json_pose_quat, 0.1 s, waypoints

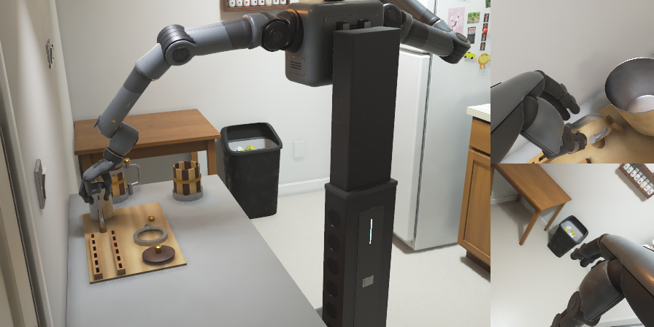R 374 -477 1343, 0 0 -100, 100 0 0, 96, tips 17 -13 122, 29 106 123, 6 107 125, -18 107 121. L 281 745 943, -2 0 -100, -19 -98 0, 29, tips 16 -24 124, 26 -69 125, 6 -70 124, -13 -40 66. Base. Camera -1295 1072 1603, 82 -45 -34, -49 -87 -3
{"right": {"position": [0.374, -0.477, 1.343], "rotation": [0.000, -0.707, -0.707, 0.000], "gripper": 0.096, "thumb": [0.017, -0.013, 0.122], "index": [0.029, 0.106, 0.123], "middle": [0.006, 0.107, 0.125], "ring": [-0.018, 0.107, 0.121]}, "left": {"position": [0.281, 0.745, 0.943], "rotation": [0.001, 0.995, -0.094, -0.012], "gripper": 0.029, "thumb": [0.016, -0.024, 0.124], "index": [0.026, -0.069, 0.125], "middle": [0.006, -0.070, 0.124], "ring": [-0.013, -0.040, 0.066]}, "base": [0.000, 0.000, 0.000]}

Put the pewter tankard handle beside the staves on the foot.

{"right": {"position": [0.374, -0.478, 1.342]}, "left": {"position": [0.281, 0.744, 0.939], "rotation": [0.000, 0.995, -0.094, -0.012], "gripper": 0.018, "thumb": [0.017, -0.030, 0.123], "index": [0.026, -0.066, 0.124], "middle": [0.006, -0.068, 0.124], "ring": [-0.013, -0.040, 0.067]}}
